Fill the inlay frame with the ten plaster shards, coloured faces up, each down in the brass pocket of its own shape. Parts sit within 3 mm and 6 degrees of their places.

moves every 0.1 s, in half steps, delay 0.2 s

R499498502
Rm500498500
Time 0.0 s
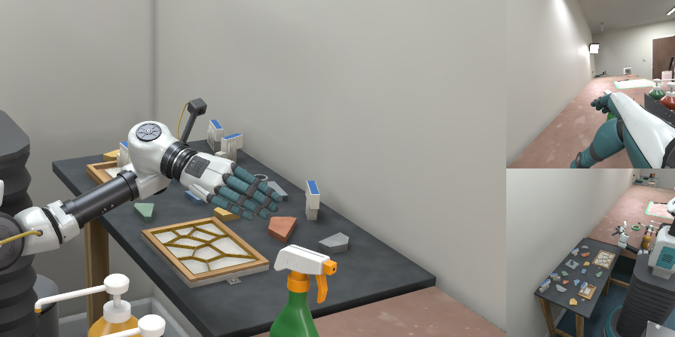C521 R507637564583556497525458413096t515488623i521606624m504606625r487607622l472604602e397652552

Ri498500500m500481499r500489501l500498501
Ri496500500m500456485r500458494l502476507
Ri495500500m502446462r502437467l506446496
Rm502460457r503451448l507440468
Ri498500500m502484470l505463455
Rl501490466
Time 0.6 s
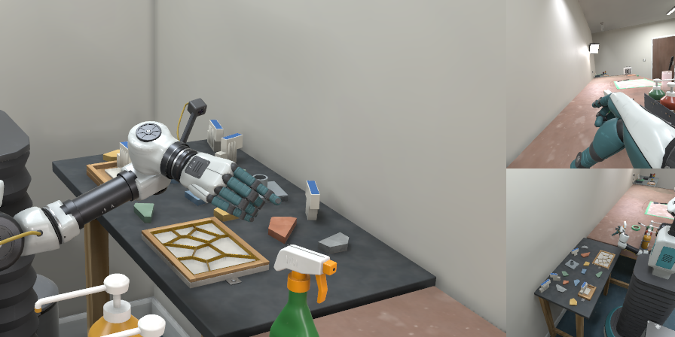C521 R507637564583556497525458413073t515488623i516604624m505547590r489542589l477548596e397652552

Rm500499494l500500486
Rm500500496r500500498l500502495
R499492502m500500497r500501496l500501497
R499480502e502484497
R499472502r500500498e502474497
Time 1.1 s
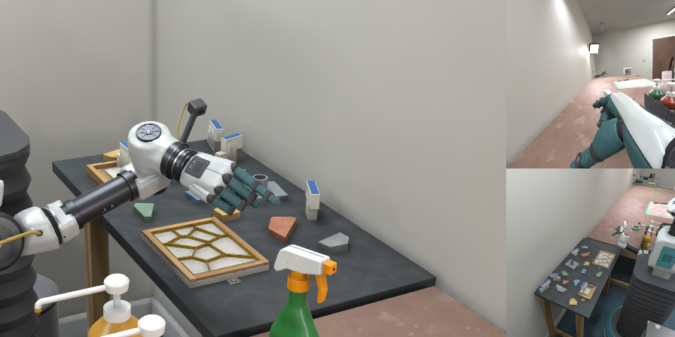C521 R507637564583556497525458413072t515488623i515606624m506544575r490540569l478539561e397652552

R499474504r500500499e499472497
hold
R499498502
hold
hold
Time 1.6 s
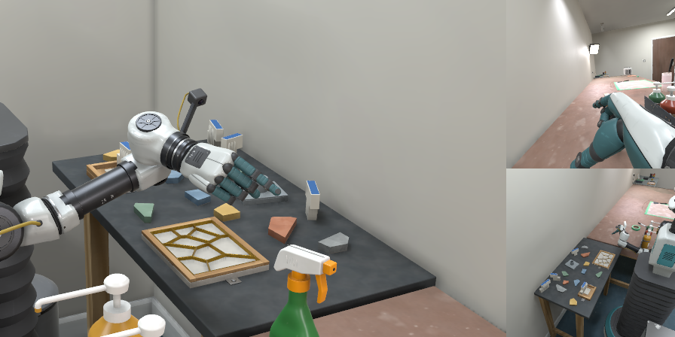C521 R507633565583556497525458413072t515488623i515606624m506544575r490540566l478539560e397648552

hold
hold
B500500503
B500500509
B500500517
B500500525
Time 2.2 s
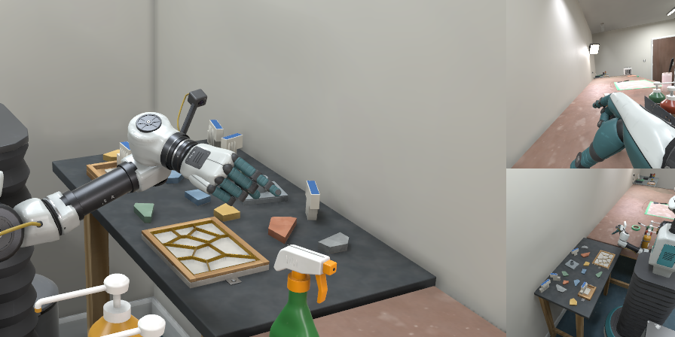C521 R508633565583556497526458413072t515488623i515606624m506544575r490540566l478539560e398648552

B500500533
B500500540
B500500545
B500500552
B500500558
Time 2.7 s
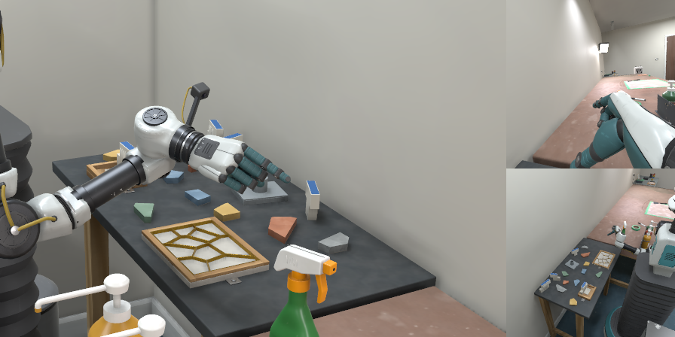C521 R511633583582556507536458417072t515488623i515606624m506544575r490540566l478539560e405648558

B500500564
B500500568
B500500572
B500500575
B500500578
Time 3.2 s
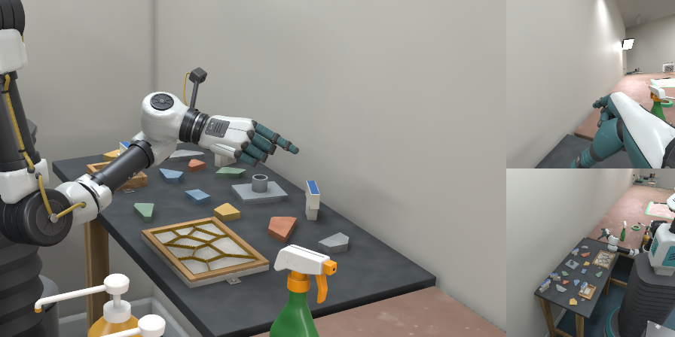C521 R513633621578556527555458428072t515488623i515606624m506544575r490540566l478539560e416648571

B500500580
B500500581
B500500582
B500500583
B500500581
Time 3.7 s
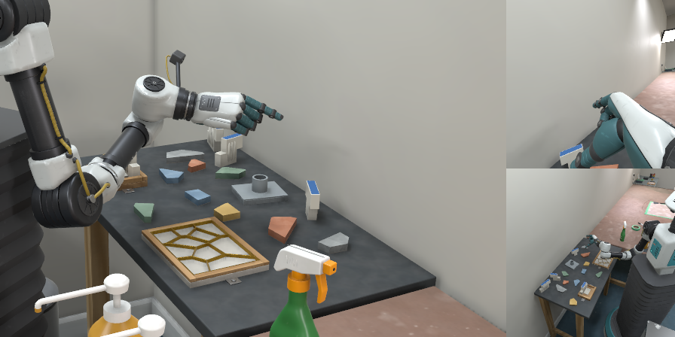C521 R502633666567556549574458447072t515488623i515606624m506544575r490540566l478539560e424648590

B500500579
B500500577
B500500574
B500500570
B500500565
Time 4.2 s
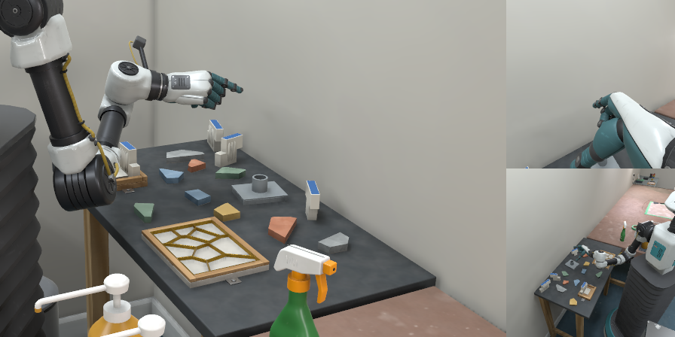C521 R477633707549556567586458472072t515488623i515606624m506544575r490540566l478539560e426648611

B500500561
B500500554
B500500548
B500500542
B500500536
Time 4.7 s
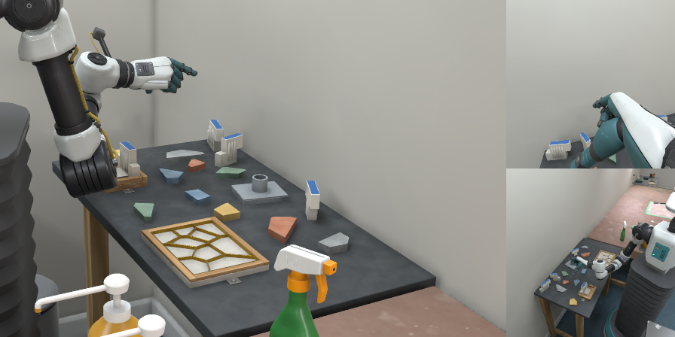C521 R451633732532556576591458493072t515488623i515606624m506544575r490540566l478539560e424648626

B500500529
B500500521
B500500513
hold
hold
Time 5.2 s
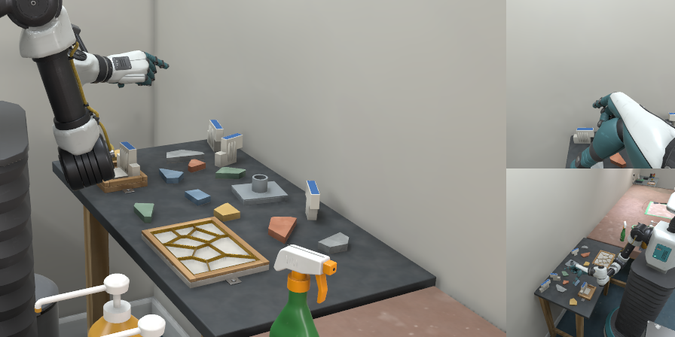C521 R436633742523556579591458504072t515488623i515606624m506544575r490540566l478539560e421648632

hold
hold
hold
E499500
E484501
E455502
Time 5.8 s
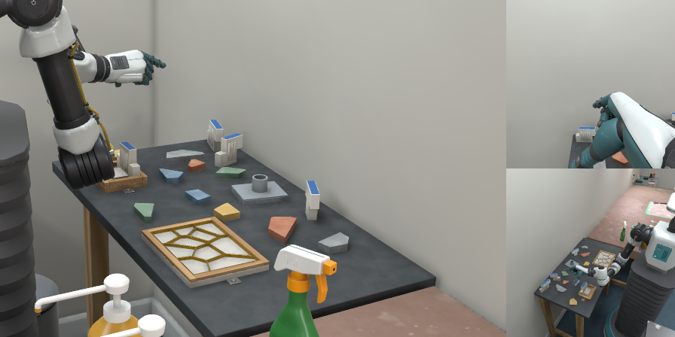C521 R435633742522556580591458504072t515488623i515606624m506544575r490540566l478539560e422648632

E422503
E397505
E390505
E403504
E434503
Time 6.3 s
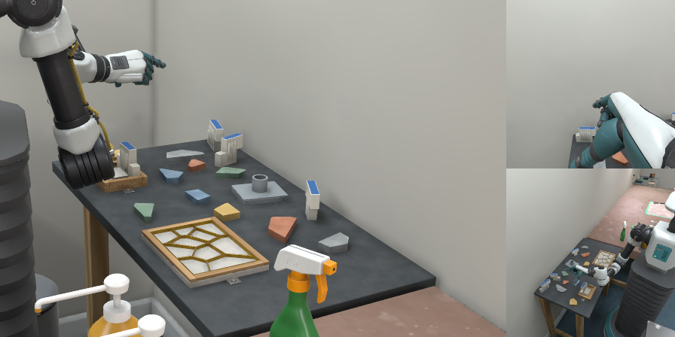C521 R435633742522556580591458504072t515488623i515606624m506544575r490540566l478539560e422648632

hold
hold
hold
hold
hold
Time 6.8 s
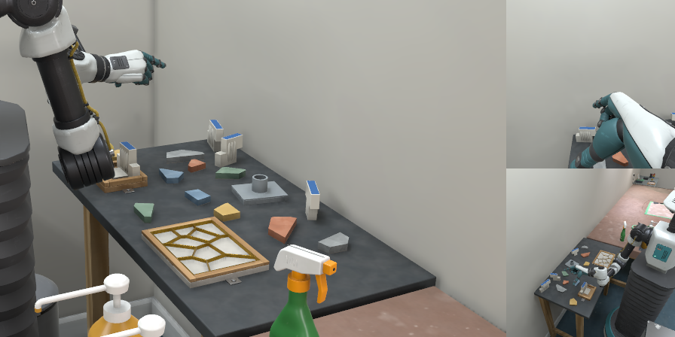C521 R435633742522556580591458504072t515488623i515606624m506544575r490540566l478539560e422648632

hold
R502498501499506502500t500502501i500498501
R507500504495514505500t500512501i500489501
R518510512490528511500t500512501i500488501
R527526517486540518500t500513501i500487500
R537548523484554525500i500495500
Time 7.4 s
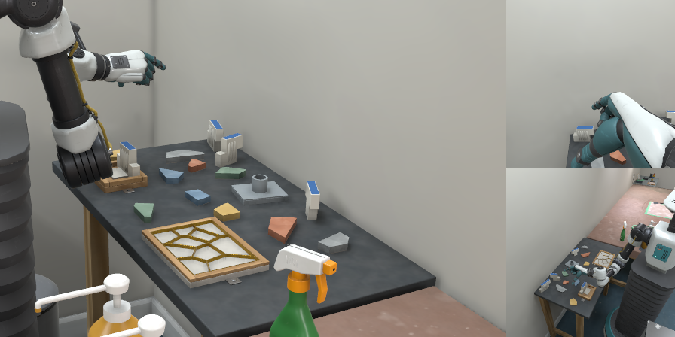C521 R438634743528560575592462496058t515497625i515595625m506544575r490540566l478539560e419648637

R544564525484564531500t500505498i500494500
R549578526485568535500t499500500i500493500l501500499
R550586526489570536500t500512500i500482499m500500497r500500498l501500498
R552590523493566535500t500506500i500495500m500500499r500500499l500500499
R549586520497562534500t500501499i499505500m500500501r500500501
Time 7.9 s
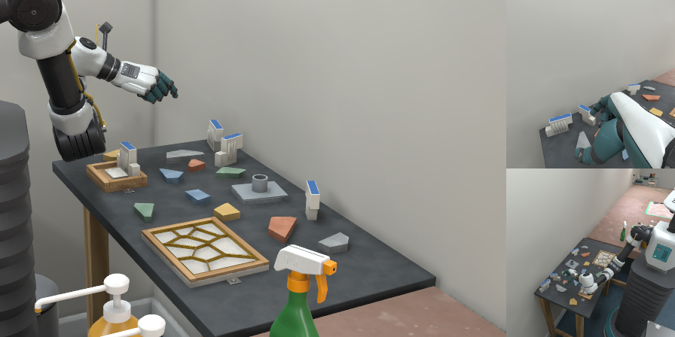C521 R450652748542577548586484451041t515507625i515581625m506544574r490540566l479539559e413641661

R539580512500550529500t500496500i500509501r500500501l500500501
R529570509501538520500t500497500i500505500m500500501
R515554502501522512500
R506534498500510506500
R499514496
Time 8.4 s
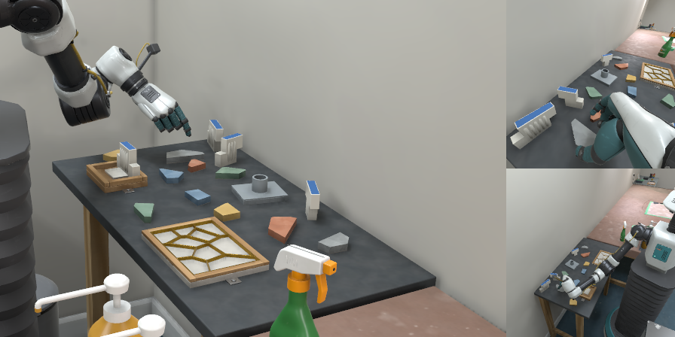C521 R459672752540586531562499421042t515508624i515585625m506544575r490540566l479539560e413629678

hold
R499496498
hold
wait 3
R497492497
hold
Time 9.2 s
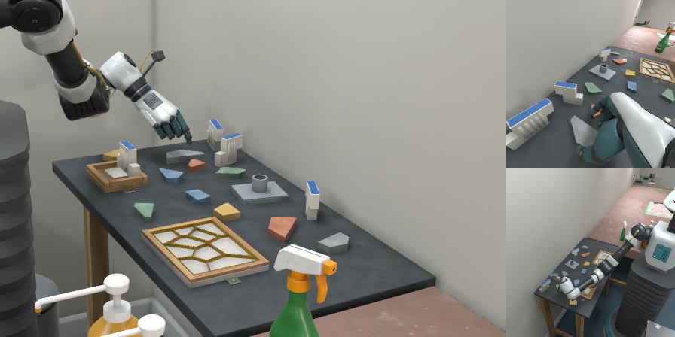C521 R459675752540587530561499421042t515508624i515585625m506544575r490540566l479539560e412629679

hold
R499496496
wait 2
R501508498
R503520497502502501500
R503528497
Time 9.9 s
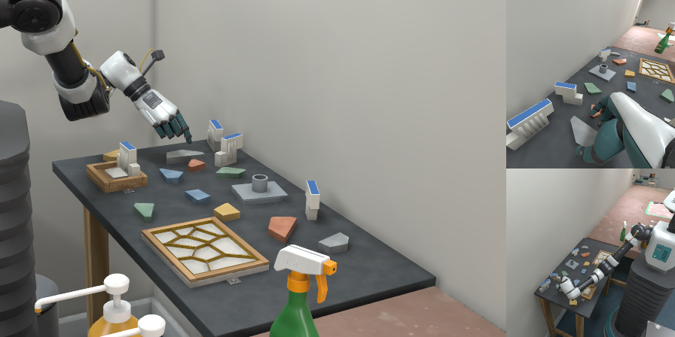C521 R459675751540587530561499421042t515508624i515585625m506544575r490540566l479539560e412629679

R501530498
R499530498
R497528497
R497520497
R499514496
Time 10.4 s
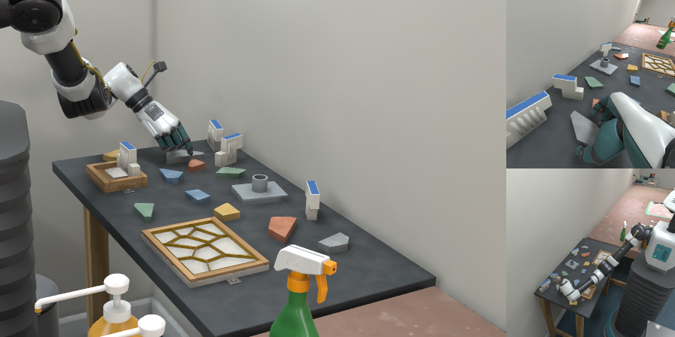C521 R460683751539587531561501420042t515508624i515585625m506544575r490540566l479539560e411627680

hold
hold
hold
Rt500505500i500494500
hold
Rt500505500i500495500
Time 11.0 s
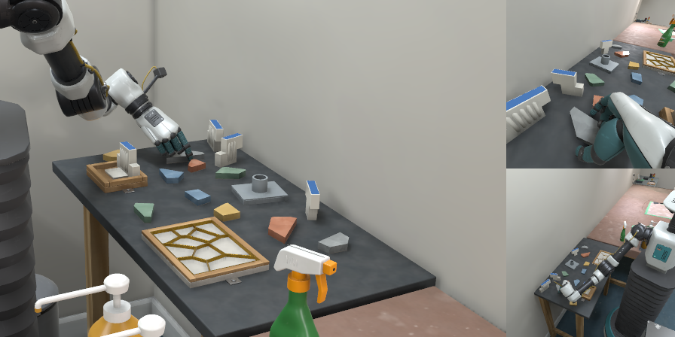C521 R460686751539587531561501421042t515508624i515585625m506544575r490540566l479539560e410627681

Rt500504500i500495500
Ri500495500
Rt500503500i500495500
Rt500504500i500495500
Rt500504500i500495500
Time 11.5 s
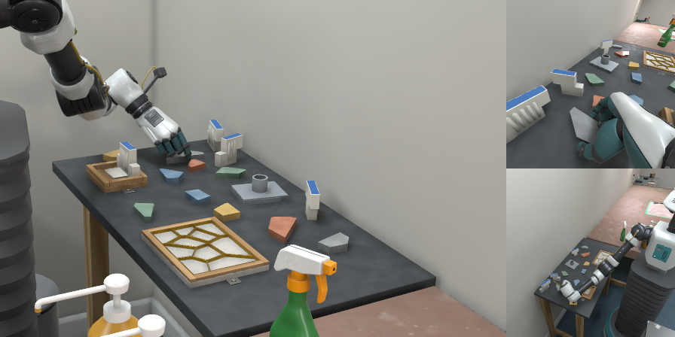C521 R460686751539587531561501420030t515515624i515576625m506544575r490540566l479539560e410627681

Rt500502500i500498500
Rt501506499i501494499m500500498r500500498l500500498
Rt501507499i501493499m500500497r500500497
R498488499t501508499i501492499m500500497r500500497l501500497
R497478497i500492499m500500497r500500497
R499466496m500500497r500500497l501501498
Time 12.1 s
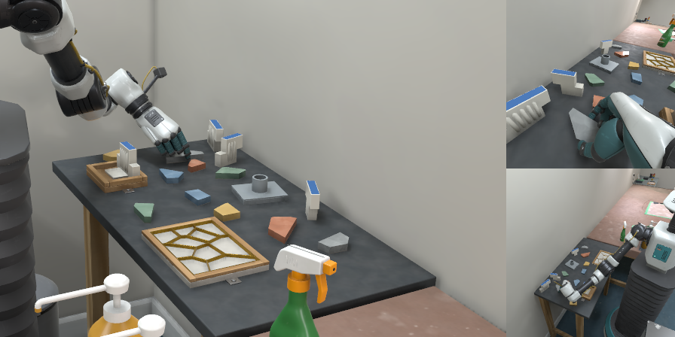C521 R460686751539587531561501420027t515517624i516574625m506544572r490540564l479539558e410627681

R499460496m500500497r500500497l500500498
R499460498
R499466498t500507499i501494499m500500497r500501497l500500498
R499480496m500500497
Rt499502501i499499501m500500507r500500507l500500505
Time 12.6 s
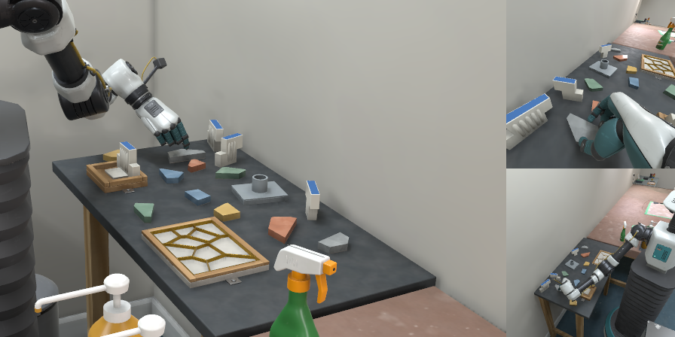C521 R460678751539587531561501421017t516524624i516567625m506544568r490540560l479539555e412628679

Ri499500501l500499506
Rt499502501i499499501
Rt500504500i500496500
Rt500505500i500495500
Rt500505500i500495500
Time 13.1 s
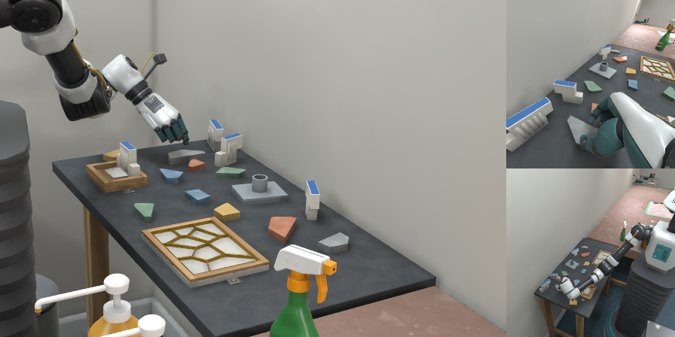C521 R460677751539587531561501420011t515528624i515564625m506543574r491540566l479539559e413629678

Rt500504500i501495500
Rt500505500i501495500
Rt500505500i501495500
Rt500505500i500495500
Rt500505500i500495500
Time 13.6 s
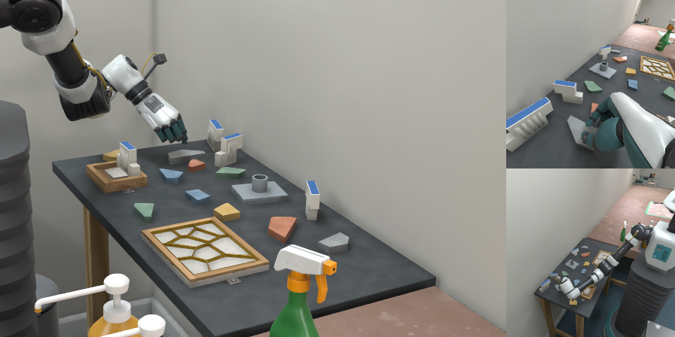C521 R460677751539587531561501420000t515535624i516557626m506544574r490540566l479539559e413629678

Rt500493500i499504500
Rt500480500i499518500
Rt500470500i499530500
Ri499525500
Ri500516499
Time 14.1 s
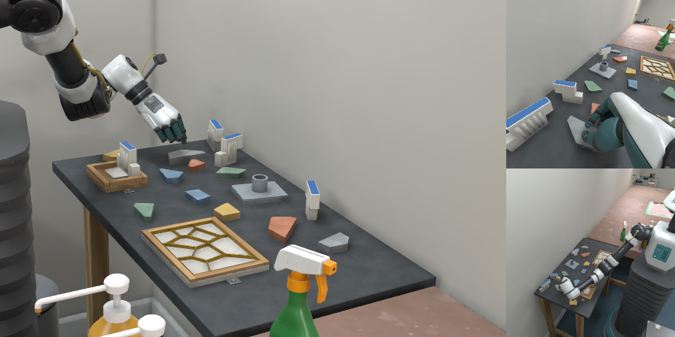C521 R460677751539587531561501420013t515526625i516564626m506544574r490540566l479539559e413629678

Ri500506499
hold
hold
hold
R501498498500498500500
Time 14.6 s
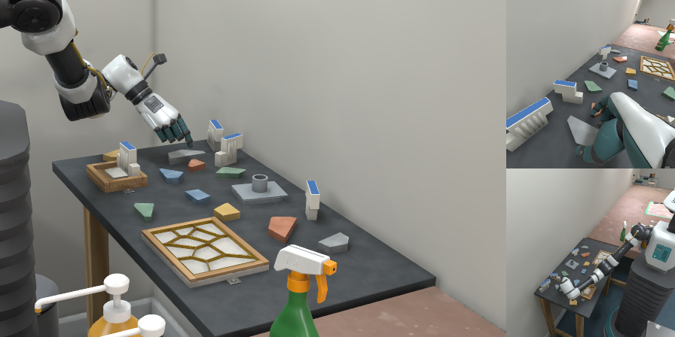C521 R460677751539587531561501420042t515508625i515586625m506544574r490540566l479539559e413629678

R502502499500494500500
R504512501500494500500
R502522501500494500500
R502528499
R499528498
R499524498
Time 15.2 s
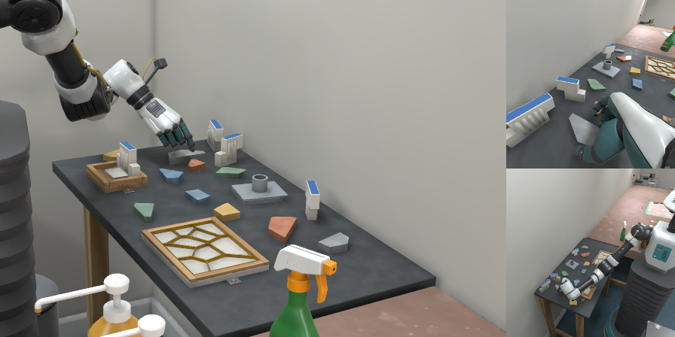C521 R461681752538587532564500423042t515508625i515586625m506544574r490540566l479539559e412629679

R497516497
R497506497
hold
hold
Rt500501500i500498500
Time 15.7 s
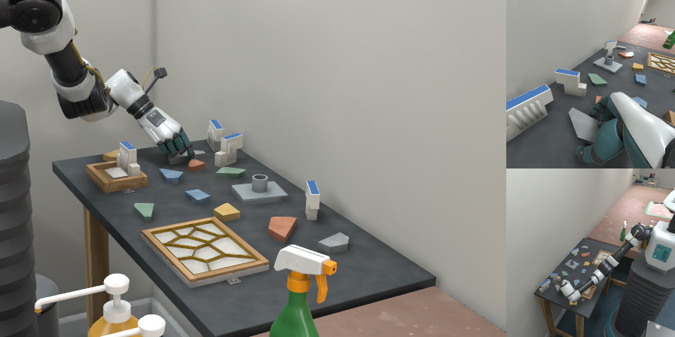C521 R461686752538587532564500423042t515508625i515586625m506544574r490540566l479539559e411628680

Rt500505500i500494500
hold
Rt500504500i500495500
Rt500503500i500495500
Rt500503500i500495500
Rt500503500i500499500
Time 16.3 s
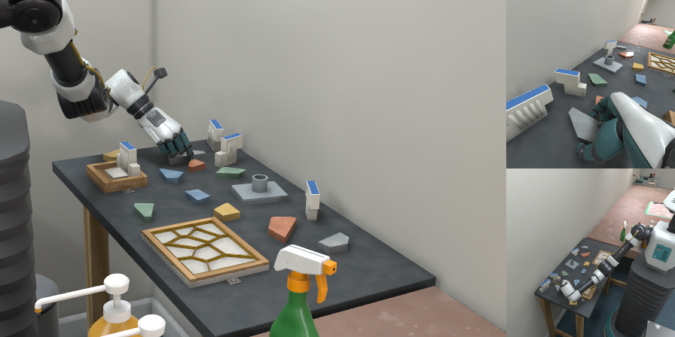C521 R461686752538587532564500423033t515513625i515578625m506544574r490540566l479539559e411628680

Rt500504500i500501500
Rt500504500i500502500
Rt500505500
Rt500501500i500498500
Rt500505499i500493499m500500498r500500498l500501499
Rt501506499i501492499m500500497r500500497l501500497
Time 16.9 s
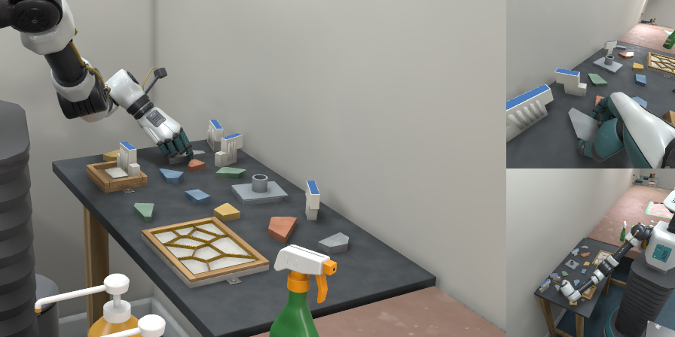C521 R461686752538587532564500423027t515518625i515577625m506544574r490540566l479539559e411628680

R499490498t501507499i501492500m500500497l501500497
R499482498t501507499i501493500m500500497r500500497l501500497
R499472498t500508499m500500497r499500497
R499462496i500493499m500500497l500500498
R499458496m500500497r500500497l500500498
R499462496
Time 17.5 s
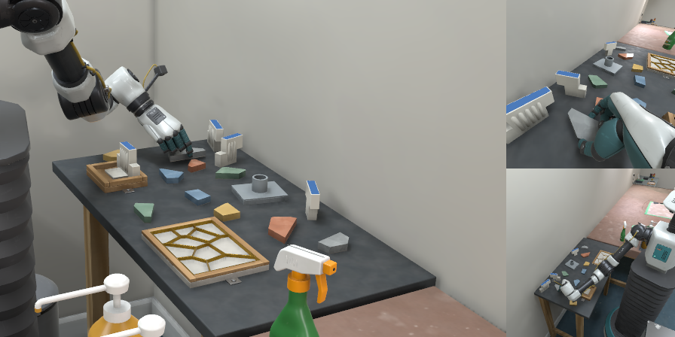C521 R461683752538587532564500423026t515519624i515576626m506544569r490540561l479539555e412629678

R499472496t501507499m500500497r500501498l500501498
hold
hold
Rm500501499r500501499l500501499
hold
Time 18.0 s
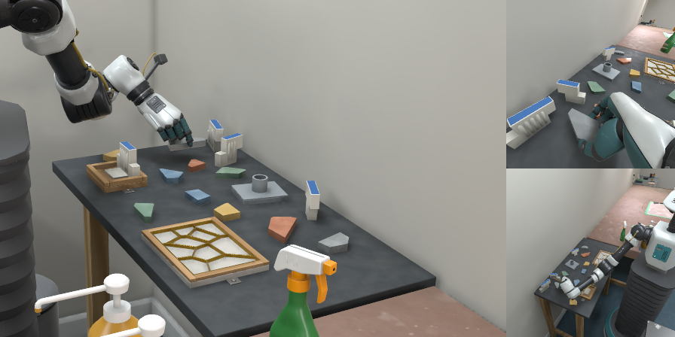C521 R461677752538587532564500423026t515519624i515576626m506544565r490541559l479540553e414629677

R497492497499498498500
R495478489499494498500
R492464479500488500500
R488450464500482500500
R483442453500476500500
R479438446500470500500
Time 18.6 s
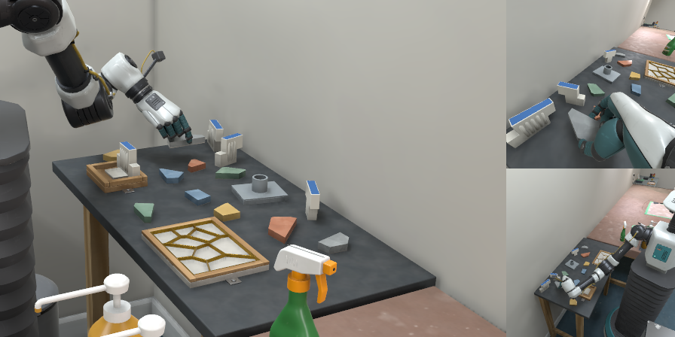C521 R460673750536587534568500427026t515519624i515576626m506545564r490542558l478541552e417634671

R478440442500466500500
R480454447500470500500
R483474461500478500500
R490488478500486500500
R494496491
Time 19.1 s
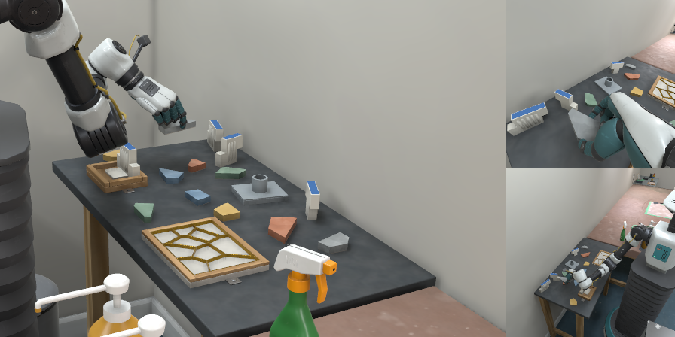C521 R455660737526587542584500446026t515519624i515576626m506545564r490542558l478541552e426641653

hold
hold
hold
hold
hold
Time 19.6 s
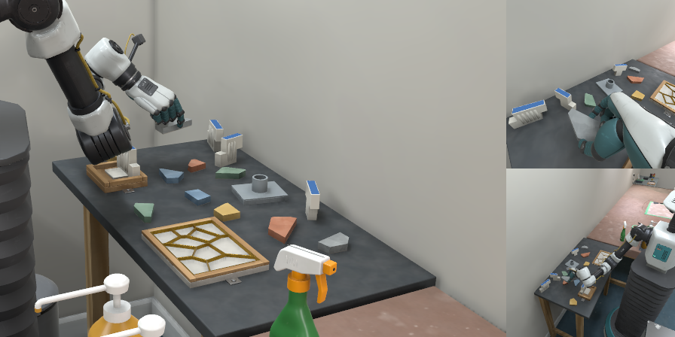C521 R454660735524587543587500450026t515519624i515576626m506545564r490542558l478541552e427642652

hold
R498498499
hold
hold
R499496498
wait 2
B500500495
B500500485
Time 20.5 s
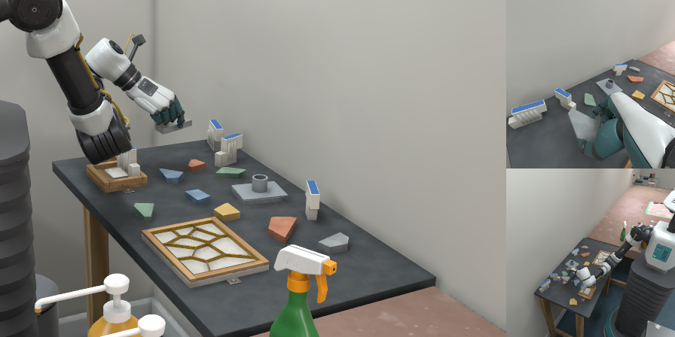C521 R454660735525587543587500450026t515519624i515576626m506545564r490542558l478541552e427642652

B500500474
B500500465
B500500456
B500500447
B500500439
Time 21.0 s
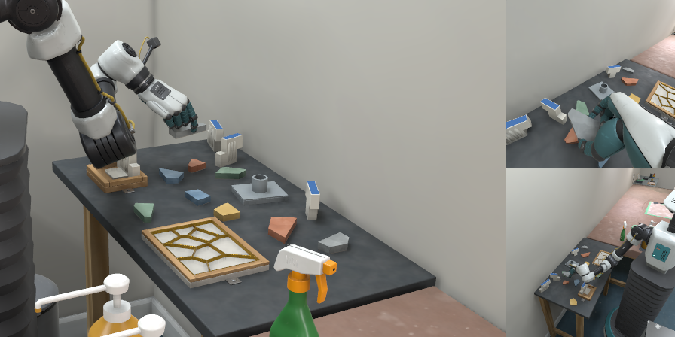C521 R467660725529587540581500441026t515519624i515576626m506545564r490542558l478541552e431642644

R497496499 B500500433
B500500429
B500500424
B500500423
B500500421
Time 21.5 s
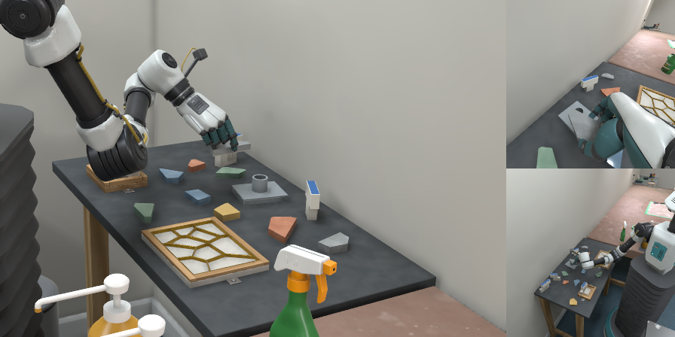C521 R494660692538587531563500422026t515519624i515576626m506545564r490542558l478541552e438642624

B500500421
B500500424
B500500428
B500500432
B500500438
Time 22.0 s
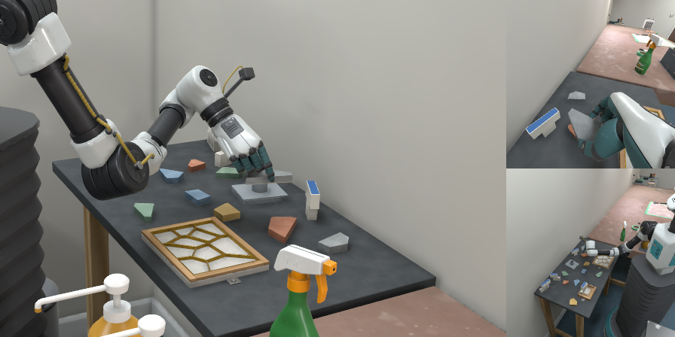C521 R513660649546587519537500407026t515519624i515576626m506545564r490542558l478541552e440642600

B500500445
B500500454
B500500462
B500500472
B500500482
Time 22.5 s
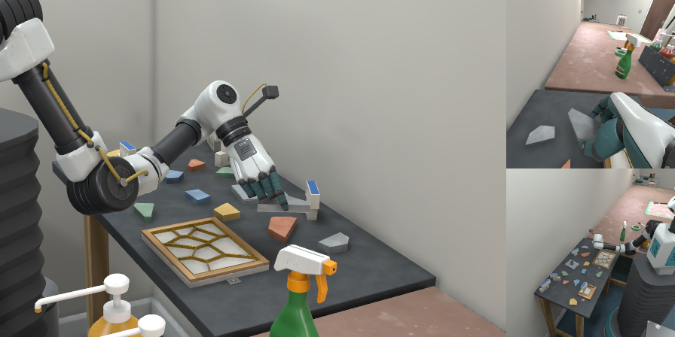C521 R518660618548587509518500402026t515519624i515576626m506545564r490542558l478541552e437642584

B500500492
hold
hold
R488496497500494496500
R475498493501486492500
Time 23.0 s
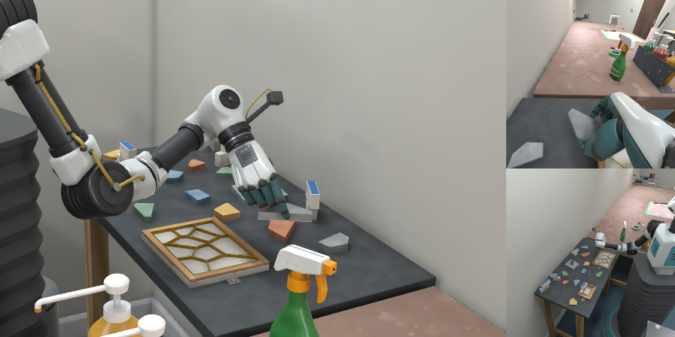C521 R518660612549587507515500401026t515519624i515576626m506545564r490542558l478541552e436642581

R452506486502474486500
R433514480505464483500
R415530474502452490500
R413542475499446502500
R425552481493454510500
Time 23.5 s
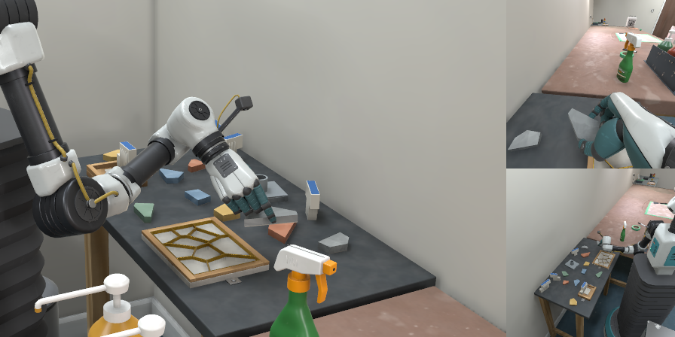C521 R506663609553582522539500408026t515519624i515576626m506545564r490542558l478541552e422645562

R445554487492466514500
R469546495493480510500
R485534500495490507500
R495518502
hold
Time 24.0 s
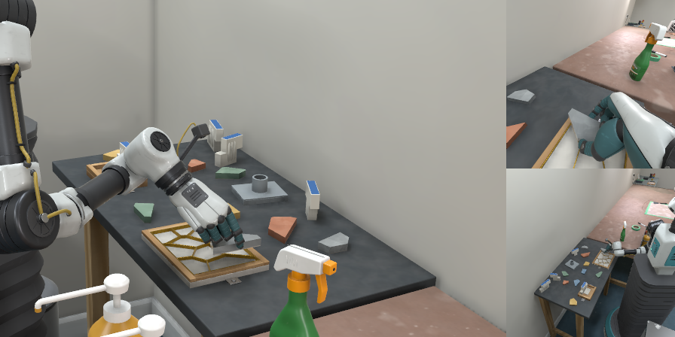C521 R493676606539587530562500421026t515519624i515576626m506545564r490542558l478541552e410642548

hold
hold
R497502497501498498500
R496506494
R496510494
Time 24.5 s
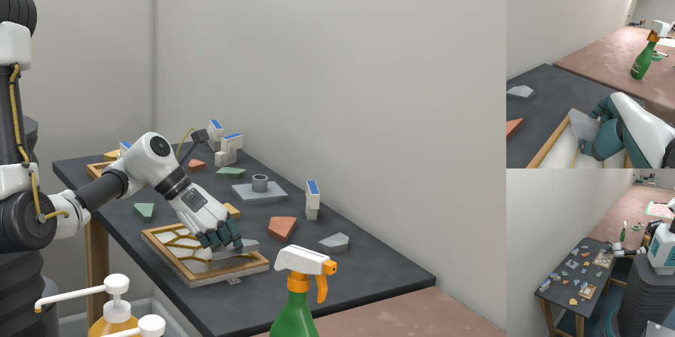C521 R493677606539587530562500422026t515519624i515576626m506545564r490542558l478541552e410642548

R498508499
R499510502
R498512504
R498512504
R499510502
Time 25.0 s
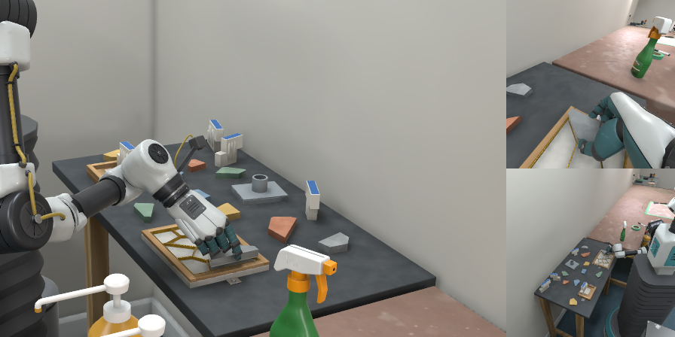C521 R493680605539587531563499422026t515519624i515576626m506545564r490542558l478541552e408642547

R499506502
R499504502
hold
hold
Rt500503500i501496500
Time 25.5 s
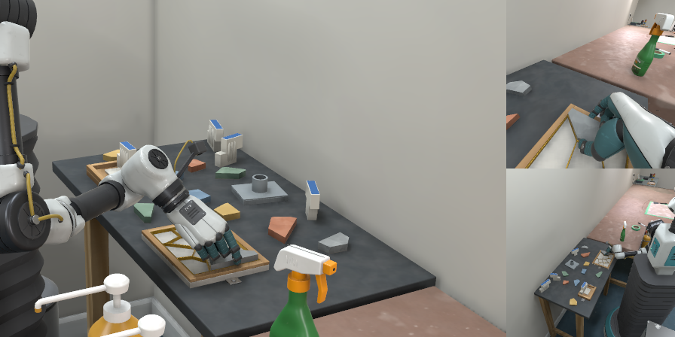C521 R493682605539587531563499422026t515519624i515576626m506545564r490542558l478541552e407642548

Rt500499500i499500500
R500496504t500498500i500502500
R500492504t500496500i500505500
R499484502t500490500i500511500m500499503r500500502l500500502
R498474504t500489500i500510500m500499505r500499504l500500503
R495470511500494500500m500500506l500499503
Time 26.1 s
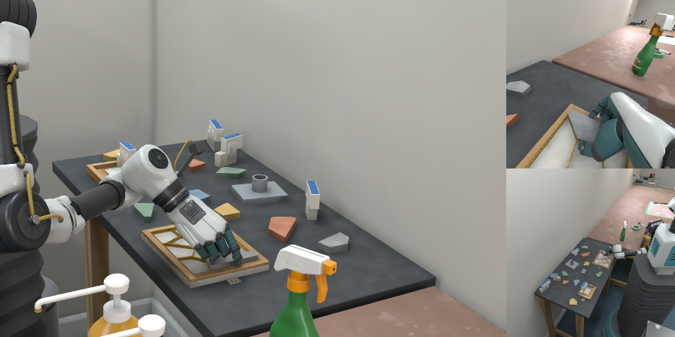C521 R493682605539587531563499422032t514516625i515579626m506545564r490542558l478541552e408642547

R492468523501486498500i500501500m500500506r500500504l501497504
R488466543501474498500t501499500m500500505r500501503l501498503
R482466562503462499500r500500502l501500504
R475476583503448499500r500500502l500500502
R471488597503438497500
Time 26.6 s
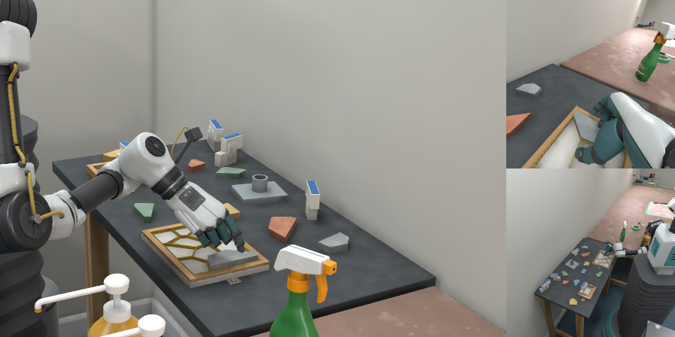C521 R491674611536586536572499430045t515506625i515587626m506544573r490541564l479539557e407642547

R470496605503434497500r500499501l500500501
R472498605504432500500r500499501
R471498607504432500500
R471498607504432500500
R471498607504432500500
